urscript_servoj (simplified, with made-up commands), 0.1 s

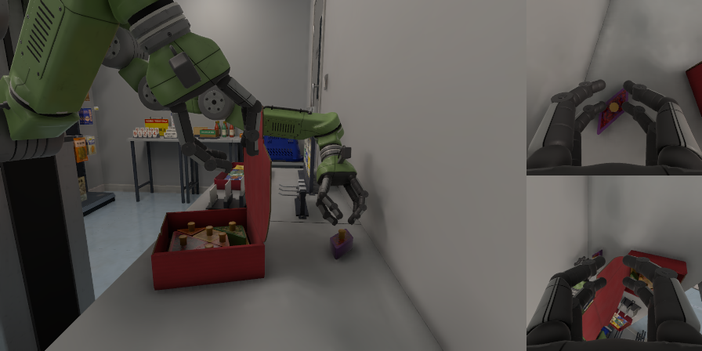R joints 16 -12 80 66 94 -151 -141, 541 -210 1029, 37 38 -85, -80 -33 -50, 24, tips 18 -20 146, 18 20 147, -18 20 147, -18 -20 146. L joints 2 44 25 15 69 -90 34, 719 58 848, 19 -64 -74, -96 -29 0, 24, tips 18 20 146, 18 -20 147, -18 -20 147, -18 20 147. Torso joints 664. Base. Camera 654 -579 1083, -19 96 -23, 98 20 1
right: servoj([0.2854, -0.2100, 1.4023, 1.1500, 1.6330, -2.6402, -2.4667])
right: rq_move(207)
right: set_thumb([0.018, -0.020, 0.146])
right: set_index([0.018, 0.020, 0.147])
right: set_middle([-0.018, 0.020, 0.147])
right: set_ring([-0.018, -0.020, 0.146])
left: servoj([0.0359, 0.7737, 0.4345, 0.2604, 1.1970, -1.5739, 0.5856])
left: rq_move(206)
left: set_thumb([0.018, 0.020, 0.146])
left: set_index([0.018, -0.020, 0.147])
left: set_middle([-0.018, -0.020, 0.147])
left: set_ring([-0.018, 0.020, 0.147])
set_torso([0.664])
set_base([0.000, 0.000, 0.0000])

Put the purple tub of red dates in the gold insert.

right: servoj([0.2847, -0.2084, 1.4010, 1.1492, 1.6321, -2.6397, -2.4669])
right: set_index([0.018, 0.020, 0.146])
right: set_middle([-0.018, 0.021, 0.147])
left: servoj([0.0342, 0.8017, 0.3763, 0.2582, 1.1893, -1.5418, 0.5527])
left: set_index([0.018, -0.020, 0.146])
set_base([0.000, 0.000, 0.0001])
